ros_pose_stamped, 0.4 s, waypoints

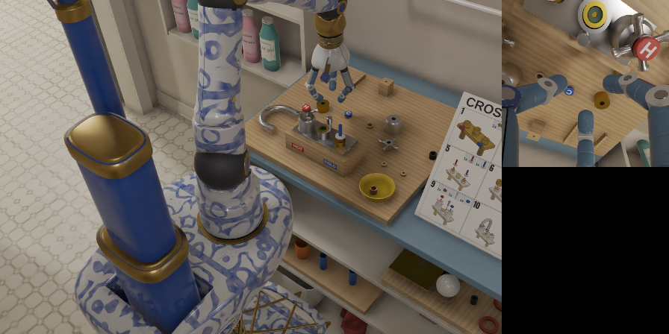R 458 13 902, 1 0 -100, 4 100 0, 42, tips 0 -29 146, 25 14 146, -25 15 146. Base. Camera -485 -652 1799, 49 52 -70, 65 -76 -10
pose: {position: {x: 0.4576, y: 0.0126, z: 0.9023}, orientation: {x: 0.022, y: 1.000, z: 0.002, w: 0.007}}
gripper: {position: 0.0415}
thumb: {thumb_x: 0.0000, thumb_y: -0.0289, thumb_z: 0.1461}
index: {index_x: 0.0248, index_y: 0.0143, index_z: 0.1464}
middle: {middle_x: -0.0246, middle_y: 0.0148, middle_z: 0.1462}
base: {forward: 0.0000, left: 0.0000, turn_left: 0.000}

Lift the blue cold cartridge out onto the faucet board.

pose: {position: {x: 0.3939, y: -0.0559, z: 0.9126}, orientation: {x: 0.127, y: 0.992, z: 0.002, w: 0.000}}
gripper: {position: 0.0410}
thumb: {thumb_x: 0.0000, thumb_y: -0.0290, thumb_z: 0.1461}
index: {index_x: 0.0241, index_y: 0.0146, index_z: 0.1463}
middle: {middle_x: -0.0249, middle_y: 0.0148, middle_z: 0.1463}
base: {forward: 0.0000, left: 0.0000, turn_left: -0.001}
